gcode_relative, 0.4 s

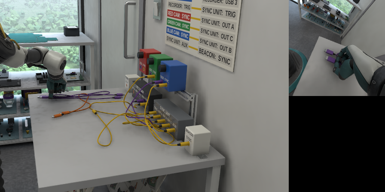R 277 -300 4, -7 12 -99, 88 48 0, 0, tips 18 39 106, 20 54 107, 6 44 64, -9 40 58, -21 39 52. Base. Camera -856 -1208 494, 88 36 -31, 39 -92 3

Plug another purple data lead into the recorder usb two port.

G91 G1 X-0.3 Y-0.1 Z6.0
M100 (thumb) -1.0 -4.2 2.3
M100 (index) -0.9 3.7 2.3
M100 (middle) 0.0 1.0 0.3
M100 (ring) -0.5 2.5 -1.9
